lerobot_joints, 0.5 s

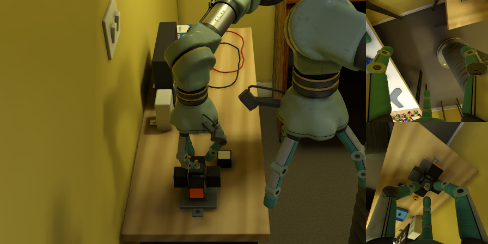R joints 93 9 -107 57 -106 93 -147, 621 -64 116, 0 0 -100, 97 -23 0, 33, tips 0 -25 146, 21 12 147, -21 12 147. L joints 111 41 -96 94 -114 119 -77, 512 230 305, 0 0 -100, 0 -100 0, 142, tips 0 82 147, 71 -41 147, -71 -41 147. Torso joints 354. Camera 783 786 862, -13 -79 -60, -97 21 -7
{"right_j1.pos": 93.0, "right_j2.pos": 8.5, "right_j3.pos": -107.0, "right_j4.pos": 56.9, "right_j5.pos": -106.4, "right_j6.pos": 92.8, "right_j7.pos": -147.4, "right_grip.pos": 23, "right_thumb_x.pos": 0.0, "right_thumb_y.pos": -25.1, "right_thumb_z.pos": 146.3, "right_index_x.pos": 21.3, "right_index_y.pos": 11.9, "right_index_z.pos": 146.7, "right_middle_x.pos": -21.1, "right_middle_y.pos": 12.1, "right_middle_z.pos": 146.8, "left_j1.pos": 111.5, "left_j2.pos": 40.6, "left_j3.pos": -96.2, "left_j4.pos": 93.6, "left_j5.pos": -113.9, "left_j6.pos": 119.3, "left_j7.pos": -77.4, "left_grip.pos": 100, "left_thumb_x.pos": 0.0, "left_thumb_y.pos": 82.0, "left_thumb_z.pos": 146.6, "left_index_x.pos": 71.1, "left_index_y.pos": -41.1, "left_index_z.pos": 146.5, "left_middle_x.pos": -71.1, "left_middle_y.pos": -41.0, "left_middle_z.pos": 146.5, "t1.pos": 353.6}

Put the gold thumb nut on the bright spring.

{"right_j1.pos": 95.1, "right_j2.pos": 18.6, "right_j3.pos": -108.3, "right_j4.pos": 66.4, "right_j5.pos": -106.3, "right_j6.pos": 91.4, "right_j7.pos": -154.1, "right_grip.pos": 24, "right_thumb_x.pos": 0.0, "right_thumb_y.pos": -25.4, "right_thumb_z.pos": 146.2, "right_index_x.pos": 21.7, "right_index_y.pos": 12.3, "right_index_z.pos": 146.7, "right_middle_x.pos": -21.6, "right_middle_y.pos": 12.5, "right_middle_z.pos": 146.8, "left_j1.pos": 111.5, "left_j2.pos": 40.6, "left_j3.pos": -96.2, "left_j4.pos": 93.6, "left_j5.pos": -113.9, "left_j6.pos": 119.3, "left_j7.pos": -77.4, "left_grip.pos": 100, "left_thumb_x.pos": 0.0, "left_thumb_y.pos": 82.0, "left_thumb_z.pos": 146.6, "left_index_x.pos": 71.1, "left_index_y.pos": -41.1, "left_index_z.pos": 146.5, "left_middle_x.pos": -71.1, "left_middle_y.pos": -41.0, "left_middle_z.pos": 146.5, "t1.pos": 353.6}
